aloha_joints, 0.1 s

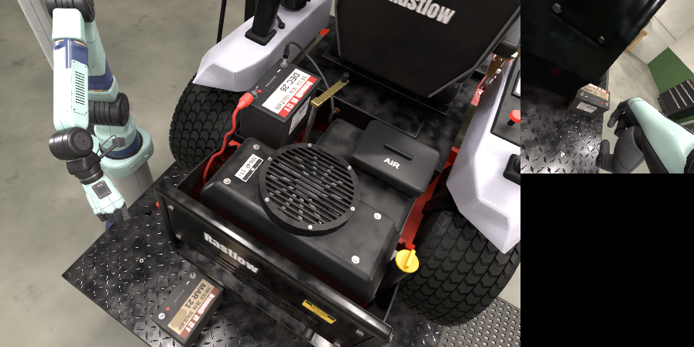R joints 58 -3 8 117 33 37 -53, 348 -267 998, 0 0 -100, 95 -30 0, 12, tips 17 28 107, 17 66 108, 6 43 74, -10 41 66, -21 39 60. Camera 859 -480 1929, -23 50 -83, 84 54 9
[1.008, -0.051, 0.145, 2.044, 0.568, 0.654, -0.927, 0.12, 0.017, 0.028, 0.107, 0.017, 0.066, 0.108, 0.006, 0.043, 0.074, -0.010, 0.041, 0.066, -0.021, 0.039, 0.060]

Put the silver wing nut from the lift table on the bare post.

[0.988, 0.040, 0.150, 2.149, 0.641, 0.431, -0.961, 0.12, 0.017, 0.028, 0.107, 0.017, 0.066, 0.108, 0.006, 0.043, 0.074, -0.010, 0.040, 0.066, -0.021, 0.039, 0.060]
